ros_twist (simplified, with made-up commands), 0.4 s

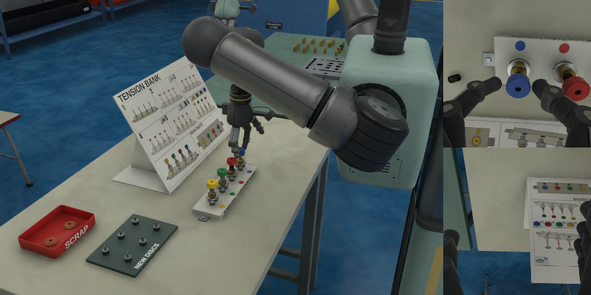R 528 -400 304, 0 0 -100, 0 100 0, 126, tips 0 -75 145, 23 74 147, 0 74 147, -23 74 147. L 403 -114 84, -1 -3 -100, 14 99 -3, 33, tips 0 26 145, 23 -103 129, 0 -25 146, -23 -102 129. Base. Camera 89 1028 701, 27 -84 -46, -95 -30 -1

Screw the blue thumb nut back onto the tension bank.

right_twist: {linear: {x: 0.000, y: 0.000, z: 0.000}, angular: {x: 0.00, y: 0.00, z: 0.00}}
right_gripper: {position: 0.126}
right_thumb: {thumb_x: 0.000, thumb_y: 0.000, thumb_z: 0.000}
right_index: {index_x: 0.000, index_y: 0.000, index_z: 0.000}
right_middle: {middle_x: 0.000, middle_y: 0.000, middle_z: 0.000}
right_ring: {ring_x: 0.000, ring_y: 0.000, ring_z: 0.000}
left_twist: {linear: {x: -0.001, y: 0.000, z: 0.001}, angular: {x: -0.01, y: -0.01, z: 2.01}}
left_gripper: {position: 0.024}
left_thumb: {thumb_x: 0.000, thumb_y: -0.013, thumb_z: 0.000}
left_index: {index_x: 0.000, index_y: 0.000, index_z: 0.000}
left_middle: {middle_x: 0.000, middle_y: 0.009, middle_z: 0.000}
left_ring: {ring_x: 0.000, ring_y: 0.000, ring_z: 0.000}
cmd_vel: {linear: {x: 0.000, y: 0.000}, angular: {z: 0.000}}
